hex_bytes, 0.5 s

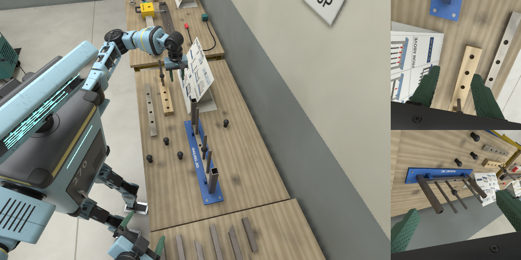R -146 707 131, 13 65 75, -77 -42 49, 110. L -92 788 880, 1 100 -3, -98 0 -22, 46. Base. Camera 1088, 0 82 57, 100 0 0

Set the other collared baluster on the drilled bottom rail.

8008008008008008000002419C081A80C7E780195A800800800
